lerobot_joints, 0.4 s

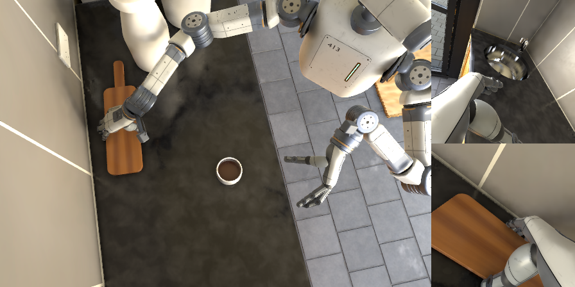R joints 66 53 -61 60 45 -68 55, 568 -454 13, -1 2 -100, 70 -72 -2, 96, tips 20 -6 124, 21 115 120, 2 113 123, -14 113 119, -28 101 104. L joints 63 41 -53 141 26 -103 144, 455 69 217, 62 -63 -47, -66 -74 13, 96, tips 15 12 123, 21 -106 124, 4 -106 125, -13 -107 122, -28 -104 102. Torso joints 576. Camera 698 -15 1109, -23 -15 -96, -55 83 0
{"right_j1.pos": 65.8, "right_j2.pos": 52.9, "right_j3.pos": -61.0, "right_j4.pos": 59.9, "right_j5.pos": 44.7, "right_j6.pos": -67.7, "right_j7.pos": 54.9, "right_grip.pos": 100, "right_thumb_x.pos": 19.9, "right_thumb_y.pos": -5.8, "right_thumb_z.pos": 124.2, "right_index_x.pos": 20.9, "right_index_y.pos": 114.7, "right_index_z.pos": 120.1, "right_middle_x.pos": 2.3, "right_middle_y.pos": 113.0, "right_middle_z.pos": 122.8, "right_ring_x.pos": -13.9, "right_ring_y.pos": 112.8, "right_ring_z.pos": 118.9, "right_little_x.pos": -27.8, "right_little_y.pos": 100.9, "right_little_z.pos": 104.2, "left_j1.pos": 63.0, "left_j2.pos": 40.5, "left_j3.pos": -52.6, "left_j4.pos": 141.3, "left_j5.pos": 25.5, "left_j6.pos": -102.8, "left_j7.pos": 143.7, "left_grip.pos": 100, "left_thumb_x.pos": 15.0, "left_thumb_y.pos": 12.0, "left_thumb_z.pos": 123.1, "left_index_x.pos": 21.1, "left_index_y.pos": -105.6, "left_index_z.pos": 124.2, "left_middle_x.pos": 4.0, "left_middle_y.pos": -106.2, "left_middle_z.pos": 125.3, "left_ring_x.pos": -12.6, "left_ring_y.pos": -106.9, "left_ring_z.pos": 121.5, "left_little_x.pos": -28.2, "left_little_y.pos": -104.4, "left_little_z.pos": 102.2, "t1.pos": 576.1}

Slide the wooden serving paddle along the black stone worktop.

{"right_j1.pos": 66.3, "right_j2.pos": 51.3, "right_j3.pos": -64.0, "right_j4.pos": 68.4, "right_j5.pos": 46.1, "right_j6.pos": -68.7, "right_j7.pos": 55.1, "right_grip.pos": 94, "right_thumb_x.pos": 18.8, "right_thumb_y.pos": 34.2, "right_thumb_z.pos": 123.2, "right_index_x.pos": 21.0, "right_index_y.pos": 92.8, "right_index_z.pos": 127.1, "right_middle_x.pos": 3.6, "right_middle_y.pos": 98.8, "right_middle_z.pos": 124.9, "right_ring_x.pos": -12.2, "right_ring_y.pos": 108.9, "right_ring_z.pos": 119.6, "right_little_x.pos": -27.9, "right_little_y.pos": 102.7, "right_little_z.pos": 103.0, "left_j1.pos": 62.9, "left_j2.pos": 40.5, "left_j3.pos": -52.7, "left_j4.pos": 141.3, "left_j5.pos": 25.5, "left_j6.pos": -102.7, "left_j7.pos": 143.7, "left_grip.pos": 100, "left_thumb_x.pos": 15.0, "left_thumb_y.pos": 12.0, "left_thumb_z.pos": 123.1, "left_index_x.pos": 21.1, "left_index_y.pos": -105.6, "left_index_z.pos": 124.2, "left_middle_x.pos": 4.0, "left_middle_y.pos": -106.2, "left_middle_z.pos": 125.3, "left_ring_x.pos": -12.6, "left_ring_y.pos": -106.9, "left_ring_z.pos": 121.5, "left_little_x.pos": -28.2, "left_little_y.pos": -104.4, "left_little_z.pos": 102.2, "t1.pos": 576.3}
